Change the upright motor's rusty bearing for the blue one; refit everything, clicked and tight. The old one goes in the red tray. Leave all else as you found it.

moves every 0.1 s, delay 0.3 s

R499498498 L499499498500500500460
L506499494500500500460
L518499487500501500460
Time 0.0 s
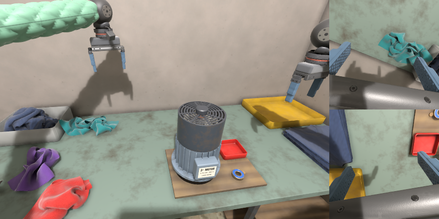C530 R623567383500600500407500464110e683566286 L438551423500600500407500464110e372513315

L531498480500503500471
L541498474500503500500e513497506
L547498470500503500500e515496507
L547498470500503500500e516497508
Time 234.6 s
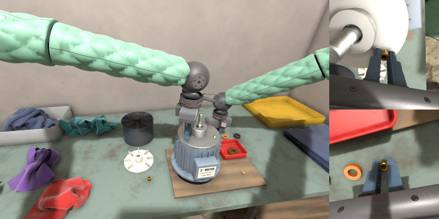C530 R565641414500600500401500487012e638509342 L518592358499600500451500413012e400507325

L500499498500556500500e498526509
L500499498500555500500
L499499498500556500500e499523507
L499499498499556500500
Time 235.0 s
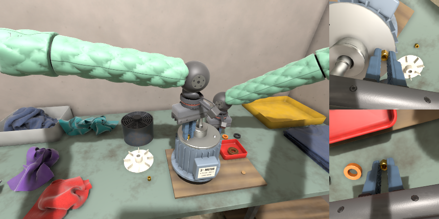C530 R565640414500600500401500487012e638509342 L518592358500600500405500469012e398514327

L499499498500556500500
L499499498500555500500e501521506
L499499498500556500500
L499499498500556500500e502519505
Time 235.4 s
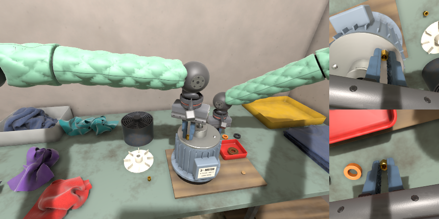C530 R565641414500600500401500487012e638509342 L518592358500600500418500557012e395525329

L499499498500556500500
L499499498500556500500e503518505
L499499499500557500500
L499499499500556500500
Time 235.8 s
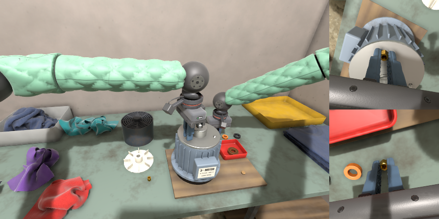C530 R564640414500600500401500487012e638509342 L518592358500600500485500599012e395531331

L499499499500555500500e505515504
L499499499500556500500
L499499499500555500500
L499499499500556500500e503513503
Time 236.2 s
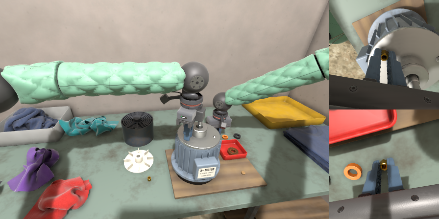C530 R564641414500600500401500487012e638509342 L518593358500600500555500584012e394536332

L499499499500556500500
L499499499501556500500
L500499499501555500500e504513503
L500499499500551500510
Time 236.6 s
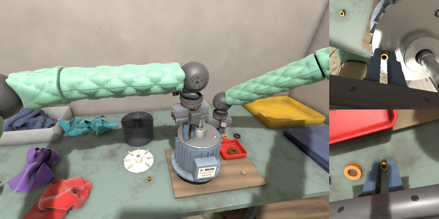C530 R565641414500600500401500487012e638509342 L518592358500600500600500507012e395542332

L500499499500533500509
L500499499500512500500
L500499498
hold
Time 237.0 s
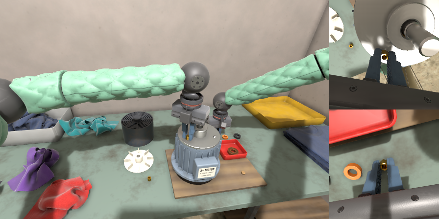C530 R565641414500600500401500487012e638509342 L518593358500600500578500437014e395545333

hold
hold
L499498499501477500500e501496500
L499498499501454500500
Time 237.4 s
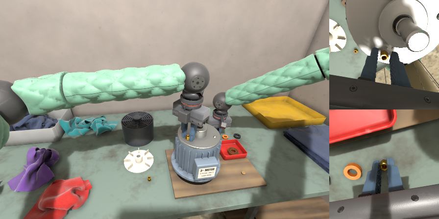C530 R565641414500600500401500487012e638509342 L518593358500600500575500433021e395546333

L500498498500445500500
L500499498500445499500e502495500
L499499499500445500500
L499498499500444500500
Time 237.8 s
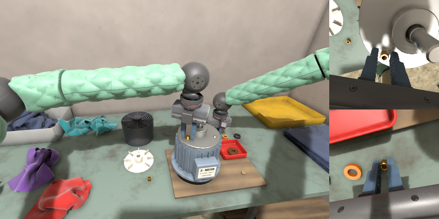C530 R565641414500600500401500487012e638509342 L518593358500600500596500471021e395543333

L499498498500443500500e503493500
L499498498500443500500
L500498499500444500500e504492500
L500499499500445500500
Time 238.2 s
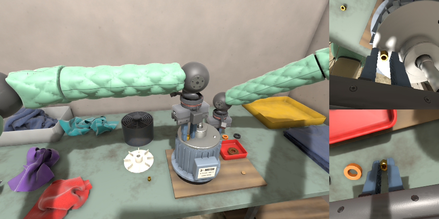C530 R565641414500600500401500487012e638509342 L518593358500600500581500559021e395538332

L499499498500443500500e503490499
L499498498500444500500
L499497499500445500500
L500499499500444500500e504489499
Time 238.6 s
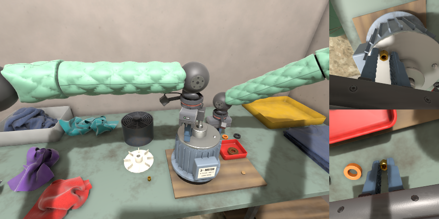C530 R565641414500600500401500487012e638509342 L518593358500600500512500599021e395533331

L500499499500443500500
L500498498500444500500
L499498498500445500500e506489499
L499498498500445500500
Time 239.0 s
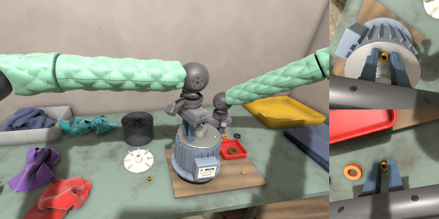C530 R565640414500600500401500487012e638509342 L518593358500600500435500576021e396526330

L499498499501445500500e506485498
L499499499500445500500
L500498498500444500500e508484497
L500499498500443500500
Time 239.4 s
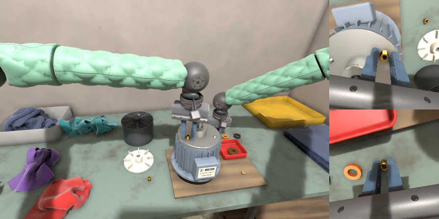C530 R565641414500600500401500487012e638509342 L518593358500600500401500515021e396521329

L500498498500443500500e508482496
L499498499500445500500
L499498499501451500500
L499499499501460500500
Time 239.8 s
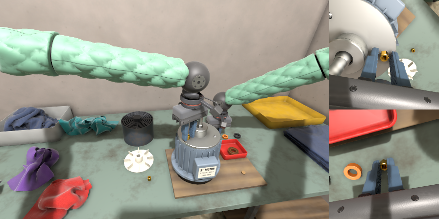C530 R565641414500600500401500487012e638509342 L518593358500600500429500430021e399510326

L499498498500476500500e506494499
hold
hold
L500498499500500500479
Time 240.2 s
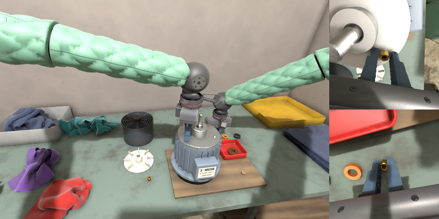C530 R565641414500600500401500487012e638509342 L518593358500600500479500402021e401504324

hold
hold
hold
hold
